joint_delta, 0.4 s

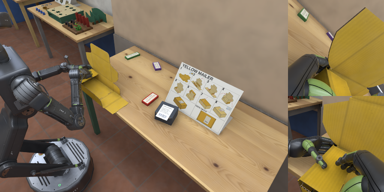R joints 24 14 -40 122 24 -78 47, 408 50 905, -6 48 -87, 96 27 8, 94, tips 15 -7 124, 21 101 125, 4 101 125, -13 101 122, -27 97 106. L joints 7 24 -12 91 107 -39 10, 499 109 883, 5 -100 -3, -100 -5 7, 96, tips 18 10 122, 21 -105 124, 4 -106 125, -12 -107 121, -28 -105 102. Torso joints 417. Base. Camera -9 -1101 1808, 48 54 -69, 75 -66 0

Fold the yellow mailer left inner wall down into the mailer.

R462516491448488582470499t500500500i500500500m500499500r500500500l499503499 L502496502492503497488499t496497501i499506501m501500500r500501501l500500500 B500500500
